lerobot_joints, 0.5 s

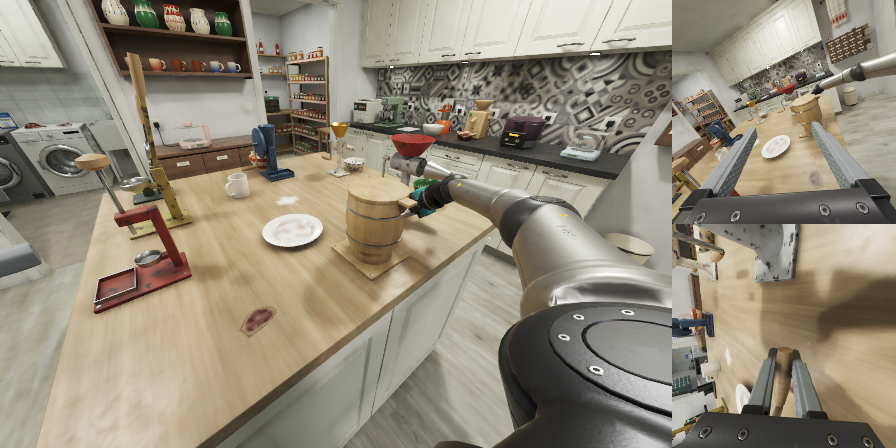R joints 60 73 -68 40 -53 44 36, 489 -624 964, 73 0 -68, -68 0 -73, 19. L joints 34 31 7 127 -78 76 -34, 365 68 1251, 28 -96 -7, -92 -25 -31, 80. Torso joints 274. Camera 82 -54 1345, 67 -52 -53, -61 -79 0
{"right_j1.pos": 59.9, "right_j2.pos": 73.3, "right_j3.pos": -68.1, "right_j4.pos": 40.2, "right_j5.pos": -52.7, "right_j6.pos": 43.8, "right_j7.pos": 36.0, "right_grip.pos": 24, "left_j1.pos": 34.5, "left_j2.pos": 31.2, "left_j3.pos": 7.0, "left_j4.pos": 126.7, "left_j5.pos": -78.1, "left_j6.pos": 75.6, "left_j7.pos": -33.8, "left_grip.pos": 100, "t1.pos": 274.0}

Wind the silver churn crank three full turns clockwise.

{"right_j1.pos": 60.3, "right_j2.pos": 92.9, "right_j3.pos": -70.1, "right_j4.pos": 64.0, "right_j5.pos": -68.5, "right_j6.pos": 57.4, "right_j7.pos": 55.2, "right_grip.pos": 18, "left_j1.pos": 34.4, "left_j2.pos": 31.3, "left_j3.pos": 7.2, "left_j4.pos": 127.0, "left_j5.pos": -78.1, "left_j6.pos": 75.6, "left_j7.pos": -33.6, "left_grip.pos": 100, "t1.pos": 274.0}
